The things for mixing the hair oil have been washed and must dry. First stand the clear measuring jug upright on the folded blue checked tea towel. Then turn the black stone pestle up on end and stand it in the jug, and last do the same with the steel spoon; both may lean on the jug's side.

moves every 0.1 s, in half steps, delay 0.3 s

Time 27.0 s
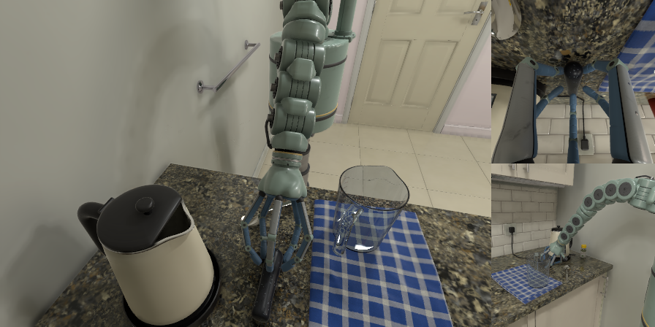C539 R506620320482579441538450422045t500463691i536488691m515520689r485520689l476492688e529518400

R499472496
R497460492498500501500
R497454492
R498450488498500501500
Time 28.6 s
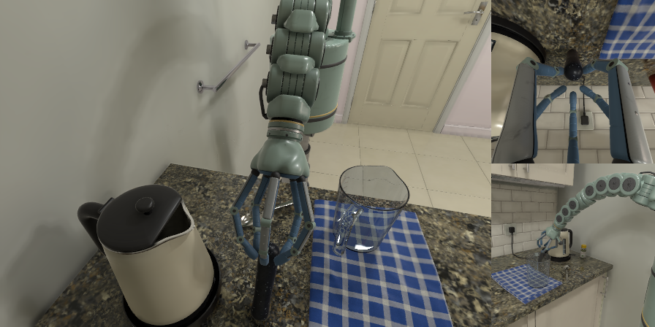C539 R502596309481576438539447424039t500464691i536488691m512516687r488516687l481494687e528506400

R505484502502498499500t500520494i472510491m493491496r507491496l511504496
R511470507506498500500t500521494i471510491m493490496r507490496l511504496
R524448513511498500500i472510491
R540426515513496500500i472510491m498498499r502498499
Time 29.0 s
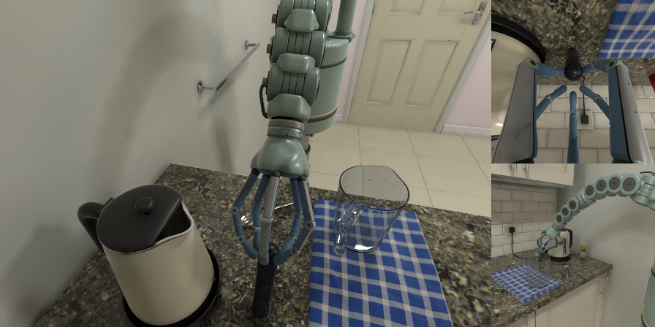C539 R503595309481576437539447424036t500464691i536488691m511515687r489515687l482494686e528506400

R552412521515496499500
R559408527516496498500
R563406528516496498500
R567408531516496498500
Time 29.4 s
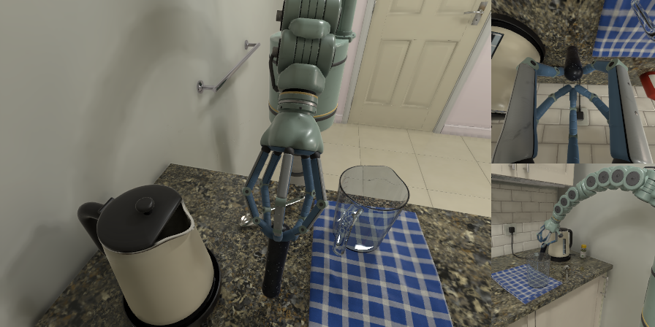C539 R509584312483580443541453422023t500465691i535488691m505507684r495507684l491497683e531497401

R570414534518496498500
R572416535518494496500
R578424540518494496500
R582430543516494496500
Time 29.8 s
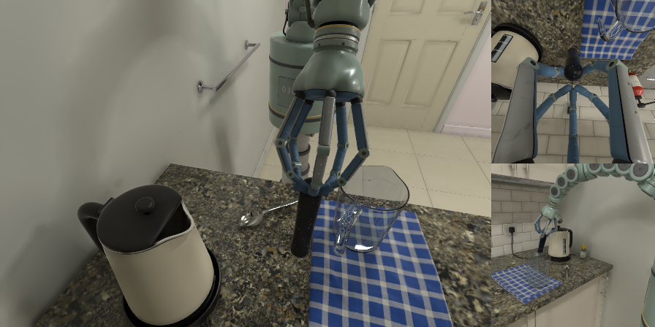C539 R522566319485586452542462418023t500465691i536488691m505507683r495508684l491497683e540481405

R587440545517494494500i472511491l501500500
R589454546517494494500i472511491
R582480543519494493500i472511491
R573502537521494492500i472511491
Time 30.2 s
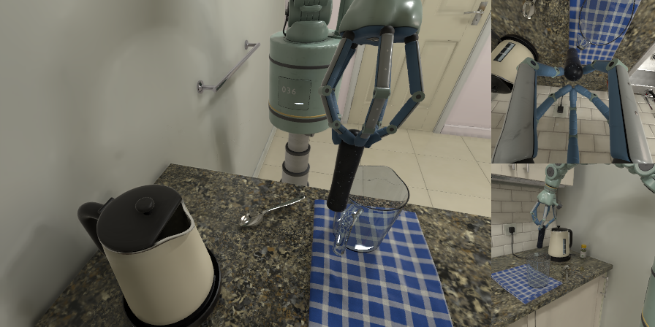C539 R539551328489591461545469416023t500465691i536488691m505507683r494508684l491497683e548470409

R549518525519494493500i472511491
R526522514515496495500i472511491
R510514505i472511491
R503504501504500499500i472511491
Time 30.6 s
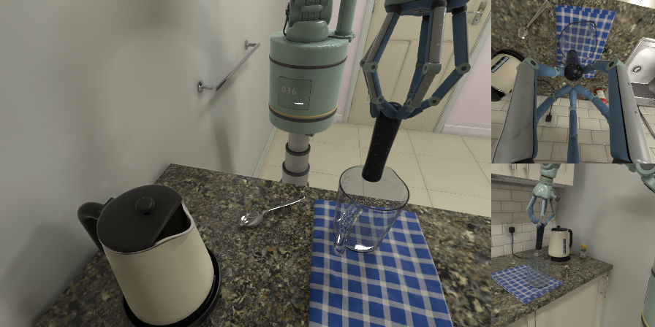C539 R555548337495596472547478415023t500465691i536488691m505507683r494508684l491497684e556466411

Ri472511491
Ri472511491
Ri472511491
Ri472511491
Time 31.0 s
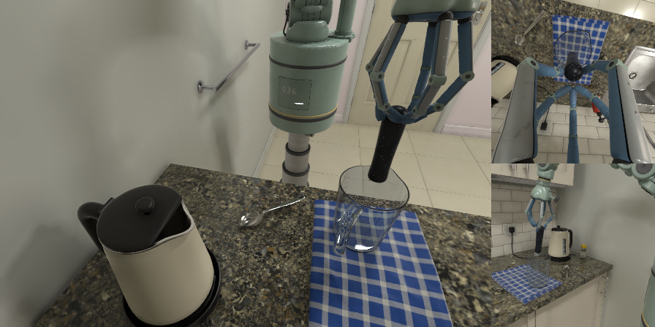C539 R557551338497597477548481414023t500465691i536488691m505507683r494508684l491497684e557470408

R500506500i472511491
R500518500i472511491
R501536502i472511491
R501556502i472511491
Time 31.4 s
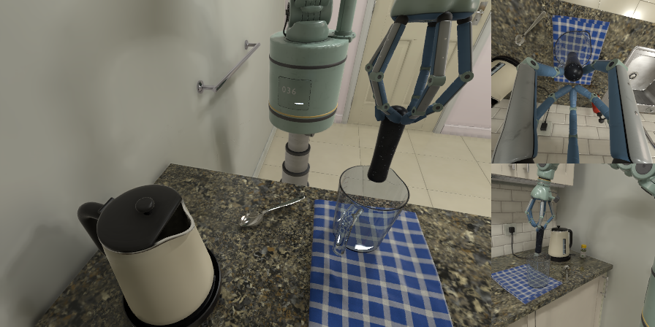C539 R557551338497597477548481414023t500465691i536488691m505507683r494508684l491497684e557470408

R500570500i472511491
R501580502i472511491
R500580500i472512491
R501582502i472512491
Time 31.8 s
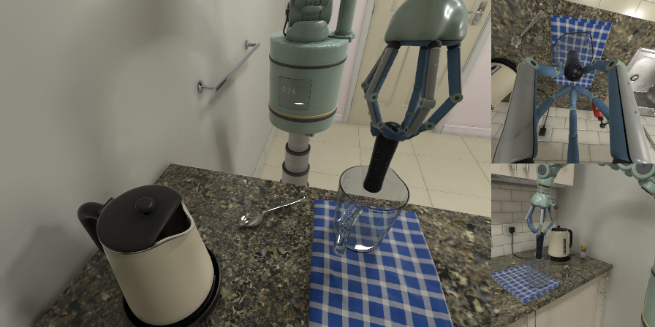C539 R557560338497597477548482414023t500465691i536488691m505507683r494508684l491497684e557472407

R501580502i472512491
R501574497i472512491
R501566502i472512491
R499552503i472512491
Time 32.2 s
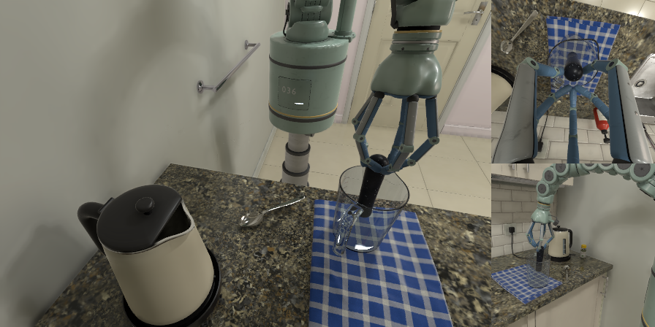C539 R557581338497597478548482414023t500465691i536488691m505507683r494508684l491497684e557483404

R499534503i472512491
R500518500i472512491
R502508499i472512491
Ri472512491
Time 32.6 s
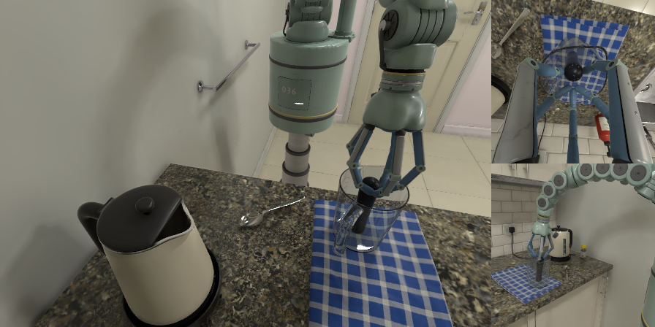C539 R557592339497597478548482414023t500465691i536488691m505507683r494508684l491497684e557490401

R500498500i472512491
Ri472512491
Ri472512491
Ri472512491
Ri472512491
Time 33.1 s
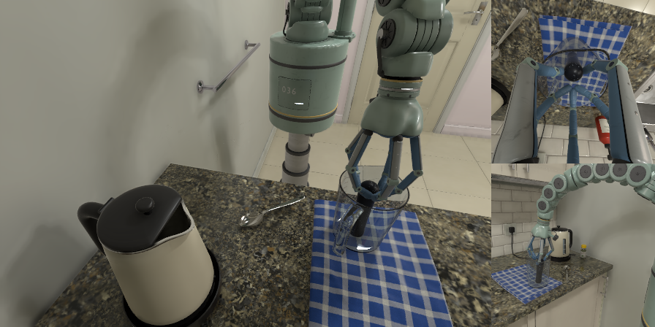C539 R557594338497597477548482414023t500465691i536488691m505507683r494508684l491497684e558490401

R501498502t500510498i486506497
R500492506t500499500i500500501r500500501l501500500
R501484508i501500500m501501500r499501500l499500500
R502476510t500499499i501500499m501502500r499502500l498499500
R502470512t500499499i500500498m502502500l497499500
R502464512t500496500i504499500m506508503r494508502l490497503
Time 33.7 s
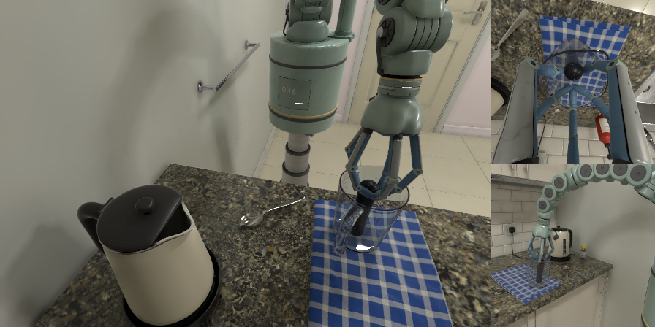C539 R557593339497597477548481414025t500463691i538488692m505507683r494508684l491497684e558490402

R501468508t500493501i506498501m514519506r487519506l478493506
R499482504t500496501i504499501m514520506r486520506l477493506
Rt500499500i501500500m511515504r489515504l482494504
Rt500502500i498501500m506508502r495507502l491497502
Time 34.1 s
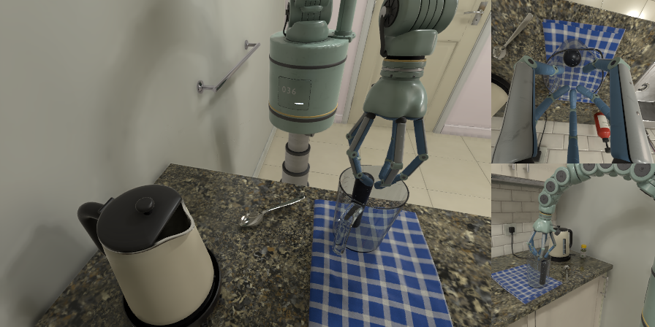C539 R558586341497597477548481414035t500460691i540487691m509513685r491513685l485495685e558484404

Ri497501500r497504501
Rl498499501
hold
hold
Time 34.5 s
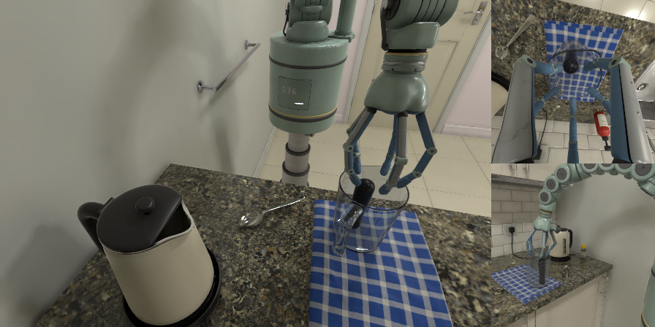C539 R558585341497597477548481414067t500458691i541487691m523532691r477531691l463488691e558482405

R500486500l499500500
R496472501501502502500
R483462506498510507500
R466464512499516515500
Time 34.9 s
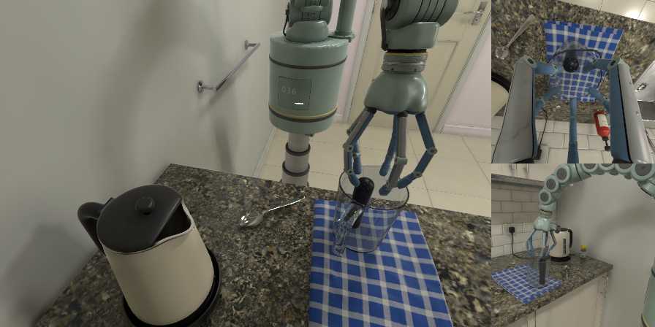C539 R558585342497597477548482414069t500459691i539487691m524532691r476533691l461487692e558483405

R450474516499522522500
R441486519501524525500t500502500i497501500m499499500r501498500l503501500
R435500521499526526500t500503500i495502499m497496500r503496500l505502499
R435512521496526525500t500508498i489504497m493491498r507491498l512504497
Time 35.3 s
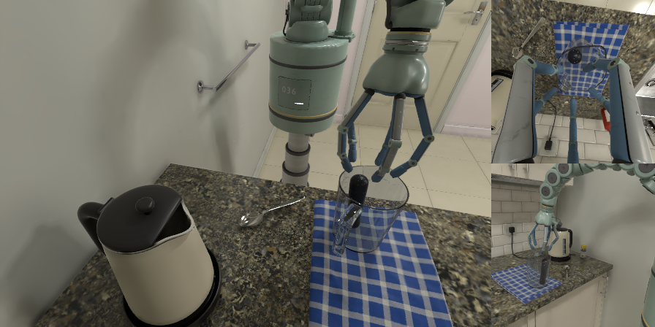C539 R552577343488597477542484411069t500459691i539487691m524532691r476533691l461487692e559478408

R438524523492528524500t500504500i497501500m498498500r502498500l502501500
R440532522489528523500t500504500i496501500m498497500r502497500l504501500
R445540524487526522500t500499502i502499502m501501502r499501502l498499502
R448546525483526519500t500501500i499500500m499499500r501499500l502501500
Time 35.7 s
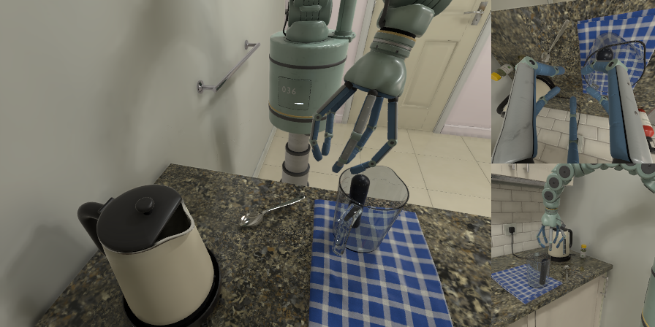C539 R537578348467592480526489404055t500464690i532490690m519526690r481527690l469490690e563479409

R451552524480526516500t500506498i492503498m495493498r506492498l509503498
R456556525478526515500t500505500i496501500m498497500r502497500l504501500
R460562525474524511500
R465562521473524508500t500500501i499500500m499499500r501499500l501500500
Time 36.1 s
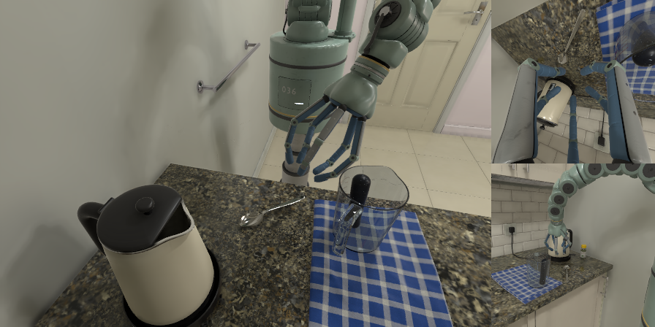C539 R525586353450584478510480402054t500466691i532490691m519526691r481527691l469490691e567486411

R471564521472524504500t500507498i490503498m493491497r507491497l511503497
R477564519471522502500t500504500i497501501m498498501r502498501l502501501e506562511
R483560519471520498500t500503499i498501500m499499500r501499500l502501500e505552509
R487552517473518495500t500499501i503499502m503504502r497504502l495499502e503544514
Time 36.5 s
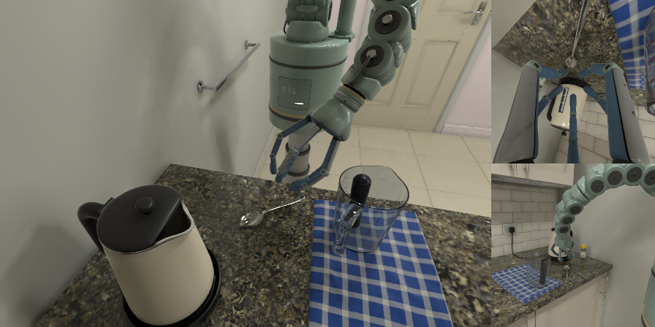C539 R516598358439575474494463407044t500470691i527491690m516522691r484522691l474491691e569499413

R490538514476514494500e501534515
R497524510485508495500e502520510
R501512504492504496500
hold
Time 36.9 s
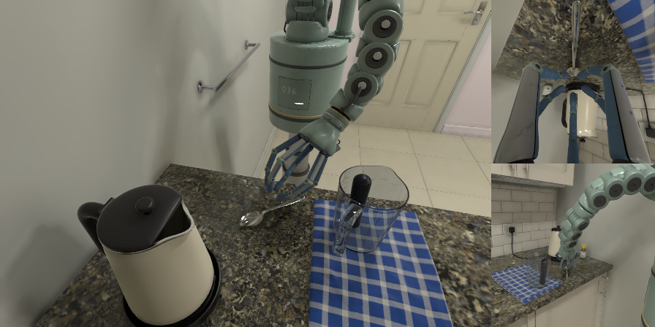C539 R512610361436570468481446418038t500474691i524492691m515520691r485520691l476492691e570511415

hold
hold
R499512498
R497524499e491516488
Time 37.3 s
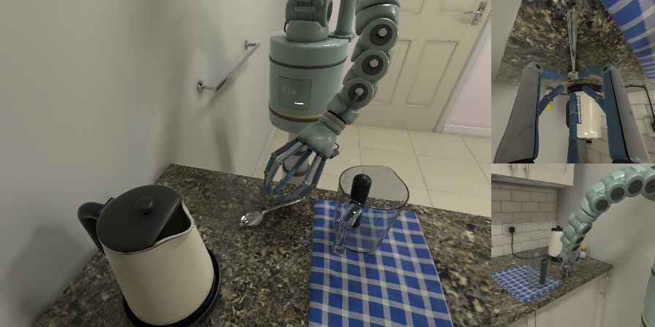C539 R512612362437570466478442422040t500474691i525492692m516521691r485521691l475492691e570514417

R499536498e490524484
R501540497500498500500e488528485
R499538498e487528488
R500534500t500502500i497501500m499498500r502498500l502501500e491524488
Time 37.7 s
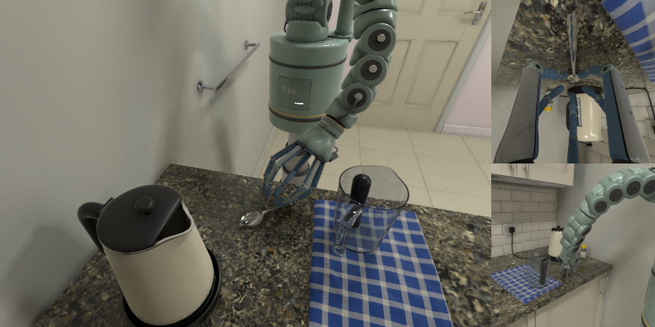C539 R512616362437570466478442421040t500474691i525492692m516521691r485521691l475492691e569516416

R502520499t500504500i495502500m497496500r503496500l504501500e497514491
R500510500t500504500i495502500l504501500e500506494
R501506502t500504500i495502500m497496500r503496500l504501500e501504496
R501506502t500504500i495502500m497496500r503496500l504501500e501504496
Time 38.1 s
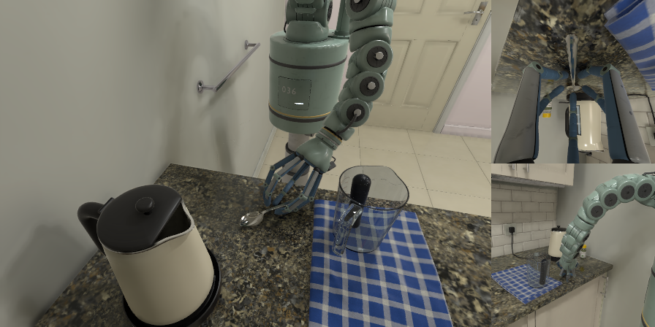C539 R512623361437570466479442421038t500475691i523492692m515521691r485520691l476492691e567522413

R500508500t500503501i495502500m497496500r503496500l504501500e499504496
R500508500t500503501i495502500m497496500r503496500l504501500
R500508500t500503501i496501500m497496500r503496500l504501500
Rt500503501i496501500m497496500r503496500l504501500
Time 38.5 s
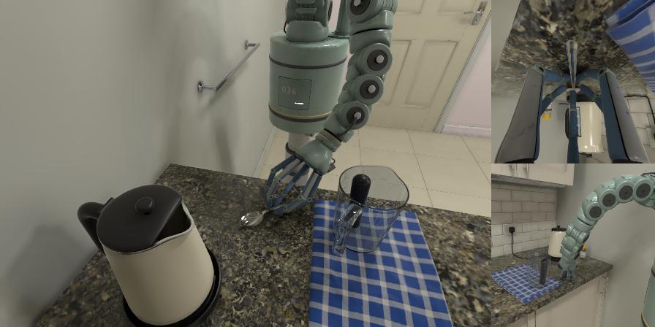C539 R512624361437570466479442421025t500482691i516495691m511515691r489515691l481494691e567523412

R499506498t500503501i496501500m497496500r503496500l504501500
Rt500503501i496501501m497496500r503496500l504501500
Rt500499500i501500500m497496500r500499499l504501500
Rm497496500r501499499l504501500
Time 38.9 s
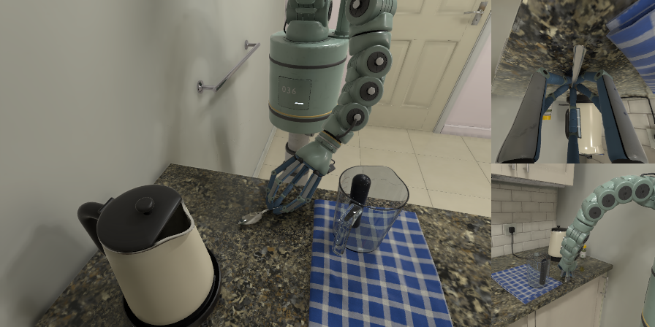C539 R512625362437570466479442421013t500488691i510497691m508511691r492511692l486495691e566523411

Rm497495500l504501500
Rm500500499l504501500
Rm500500499l505502500
Rt500501500i498500500m496495498r502497499l503501499
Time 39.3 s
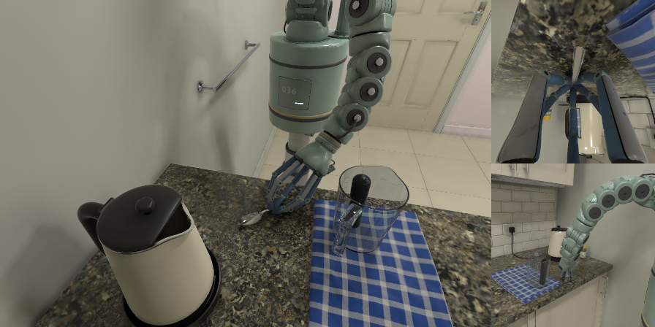C539 R512626361437570466479442421010t500489691i509497691m505507692r492511692l491497691e566524411

Rt500506498i491503497m491487495r507491496l510503495
Rt500511495i484505493m487482491r511485492l516505491
R500500500t500515493i479507489m483477486r515479488l522507488
R500492500t500522489i471509483m478470480r520473483l531510482
R500478500t500523489i470510483m478469480r518475486
R497462499i470510482m478470479r516479488
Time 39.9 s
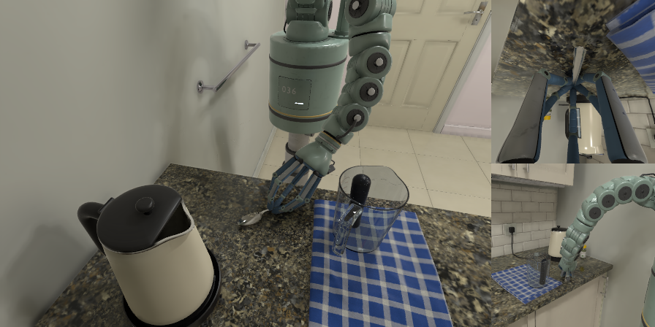C539 R512626361437570466479442422008t500490690i507498691m505507692r492510691l493498691e566524411

R497450499501500497500t500522489l531510483
R490442497503500497500t500518491i475508486m481473483l526508486
R487442494503500497500t500511495i481506490m485478487r511485492l521507490
R486442490502502495500t500511494m485478487
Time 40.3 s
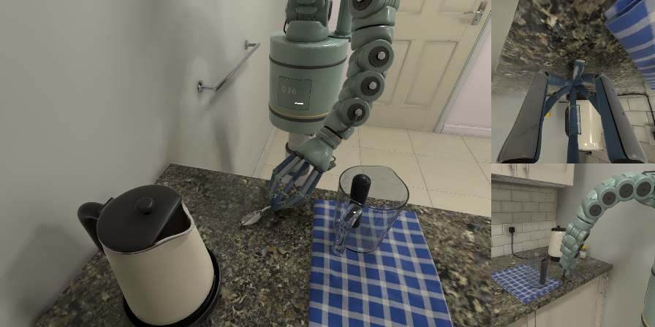C539 R512621361437570465479442421002t500492690i506498690m504506692r496506688l494498690e568520412

R485444493503502497500i481506490m486479488l522507489
R488456496503500497500t500514493i479507489m485478487r512484491l525508487
R492468495t500517492i476508487m483475484r514481488l528509485
R497482497t500519490i473509484m481473482r515479486l531510482
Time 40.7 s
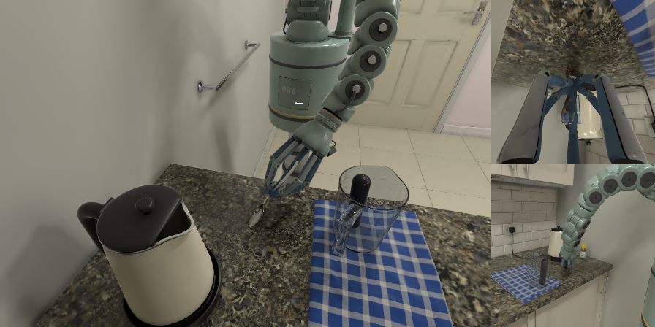C539 R510609360439572466477443421000t500493690i505498690m503505691r497505689l493498691e568508412

Rt500520489i472509483m480472481r516478485l533510481
Rt500521489
hold
R499500498
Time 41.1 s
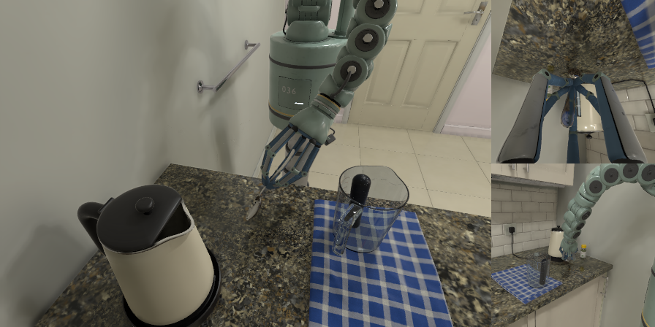C539 R508602359441573467476445420000t500492690i505498689m503504691r497505689l493498691e566500412

R503490497501502504500
R506476494503502508500i472509483m481473482l532510482
R515458484509502512500
R525442474511502513500
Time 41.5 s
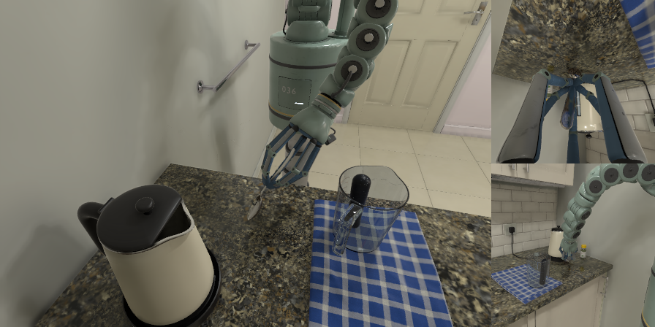C539 R508602359440573467476445420000t500492689i505498689m503504691r497504688l493498691e566500412

R536428465515500512500
R546418458516496509500
R551416460519492506500t500519490i474508485m483476485r514480487l529508484
R556418460520488503500t500521489i472509484m481473483r516478485l532509482
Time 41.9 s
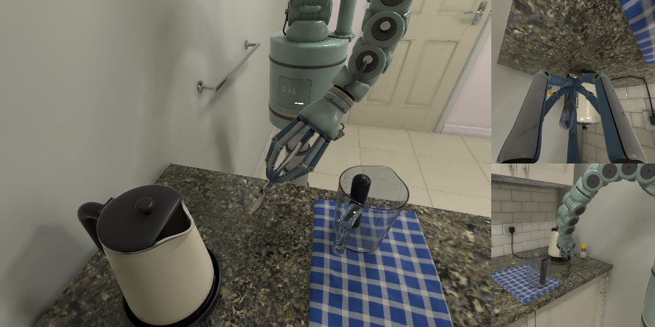C539 R511594356435571472479448417000t500492689i505498689m503504691r497505688l493498691e568496410

R563420462520484497500m481474483l532509482
R565424463519480493500i472509483l532509482
R564432470518476491500l532509482
R559440476519472487500
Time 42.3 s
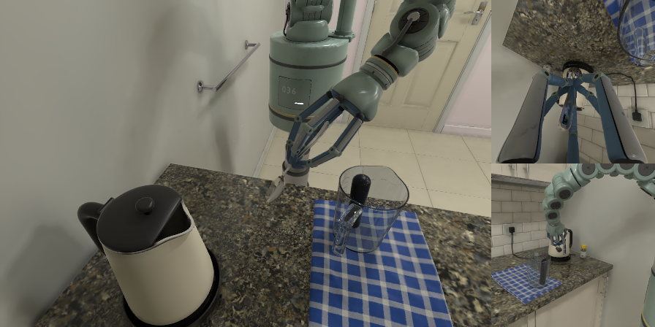C539 R521576348434572478485459410000t500492689i505498689m503504691r497505688l493498691e573488407

R554450480515472484500
R548462487515472484500
R543472489513470483500t500522489m482474484l532509482
R538480493512470481500l532509482
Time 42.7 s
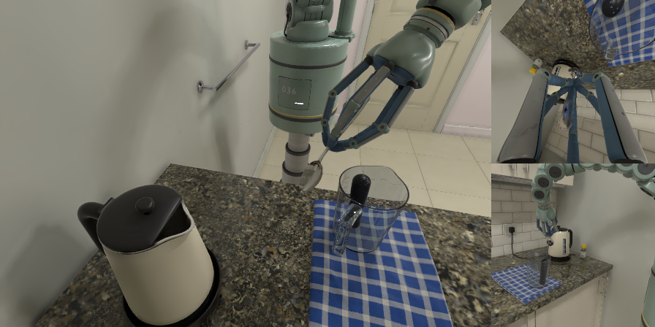C539 R535562342444580478498472404000t500492689i505498689m503504691r497505688l493498691e575480407

R532486495511472479500t500515493i481506490m488482491r511485492l523506489
R528492494513474478500m488483491r510486492l522506489
R524498496513474478500l523506489
R518504498513474476500l523506488
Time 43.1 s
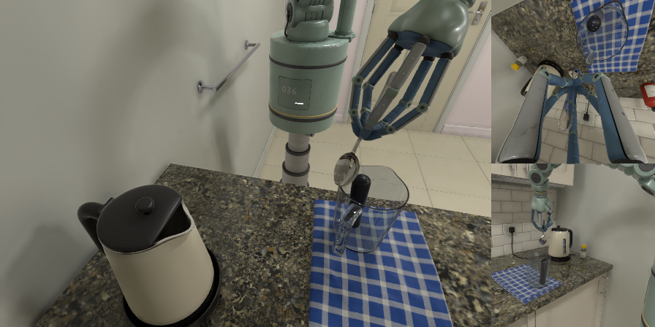C539 R546556339460588476516481403000t500492689i505498689m503504691r497505688l493498691e572474408

R514506497513474476500l523506488
R511508494513478476500l523506488
R506512494512482481500l523506488
R503510497510486486500t500516492l523506488
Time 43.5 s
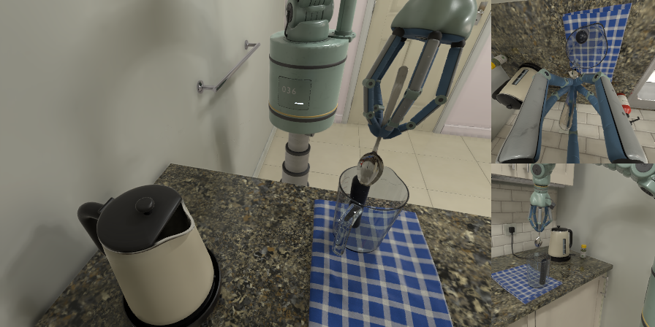C539 R553556338482596479534486407001t500492690i505498689m503505691r497505689l493498691e564474405

R501504497504492492500l523505488e489524487
Rl523505488
Rm488484491l523505488
Rl523505488
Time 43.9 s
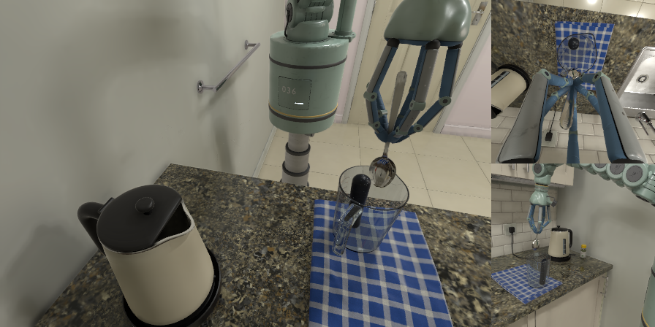C539 R555558338495599485543489410000t500492690i505498689m503505691r497505689l493498691e559480401

R498502501l524505488
R500512500501500497500m488484492l524505489
R500528500l524505488
R500550500l524505488
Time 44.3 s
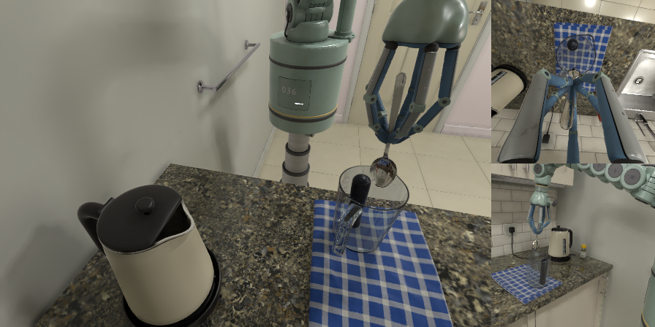C539 R555558338497599485544488411000t500492690i505498689m503505691r497505689l493498691e559481401

R502564499t500518491i480507489m487483491r512484490l525505487
R501576502499500498500t499520490i476508487m485480489r514481488l529506485
R500582500t499522488i473509485m483477487r515479486l532507483
R501584502t499524487i472509483m482476485r516477485l533508481
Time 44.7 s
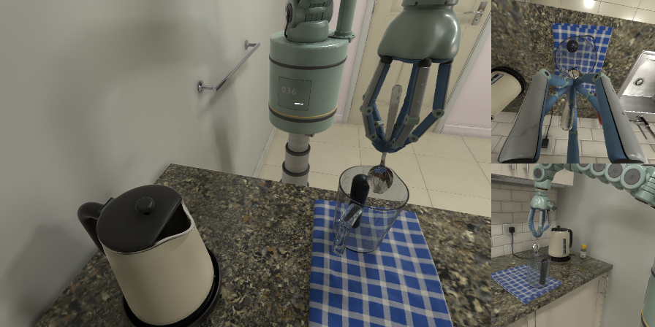C539 R555564338498599486544488411001t500492690i505498690m503505691r497505689l493498691e558483400

R503580501l533508481
R501568502l533508482
R500552500l533507482
R500536500m483476486l533507482
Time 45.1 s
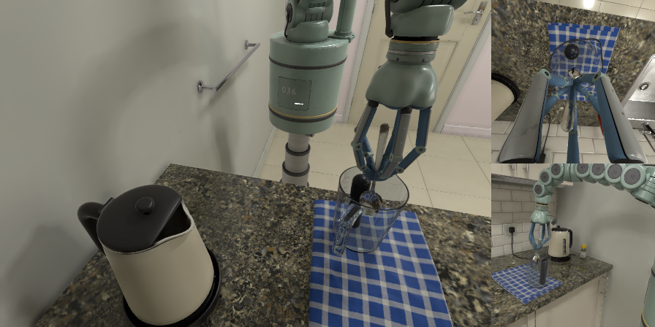C539 R555581338499599486544488411000t500492689i505498690m503504691r497505689l493498691e557489399

R500526500t499520489i476508486m486480489r514481488l528506485
R500522500t499516492i481506490m489485493r510485491l523504489
R500520500t499516492l523504489
R501520502l524504488
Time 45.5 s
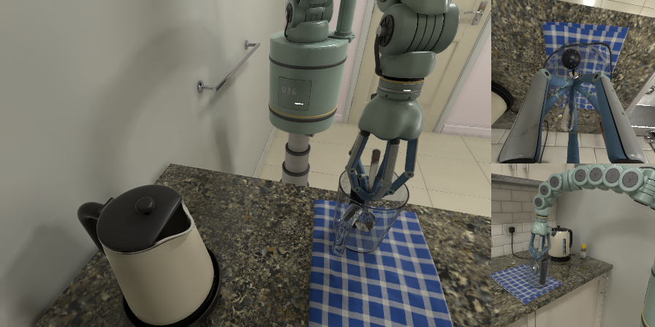C539 R555593338499599486544488411000t500493689i505498690m503504691r497505689l493498691e557496397

R501520502t499517491m489485492l524504488
R501520502t499517491l524504488
R500518500t499517491l524504488
Rt499517491l524504488
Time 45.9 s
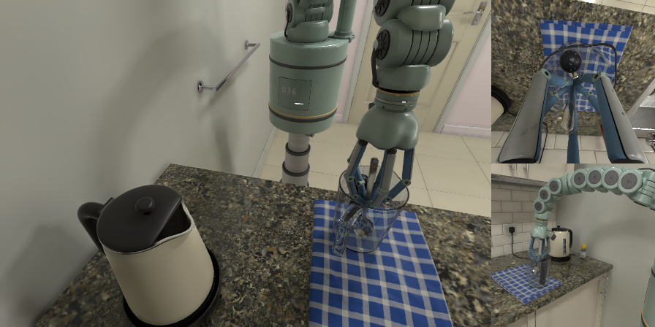C539 R555598338499599486544488411000t500492689i505498690m503504691r497505689l493498691e557499397

Rt499517491l524504488
Rt499517491l524504488
Rt499517491l524504488
Rt499516492i483506491m490486493r510487492l522503490
